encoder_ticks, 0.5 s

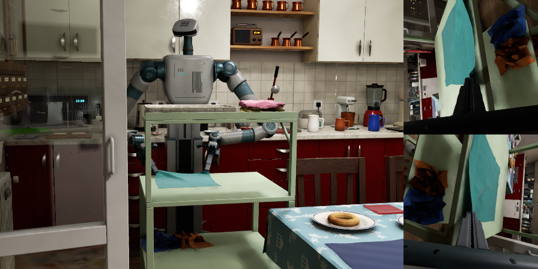R joints -26 32 -13 121 -164 29 -71, 450 -240 824, 78 33 -53, 56 0 83, 2. L joints 26 35 -92 120 -33 -67 4, 449 36 823, 78 -34 -53, -56 0 -83, 2. Torso joints 839. Base. Camera 2793 -467 1301, -97 20 -12, 20 98 1
1758,2410,1903,3428,186,2379,1237,2,2339,2443,1004,3411,1675,1289,2095,2,839,0,0,2048

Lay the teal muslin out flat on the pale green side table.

1759,2402,1912,3432,203,2390,1216,14,2342,2443,1005,3414,1681,1287,2092,16,839,0,0,2048
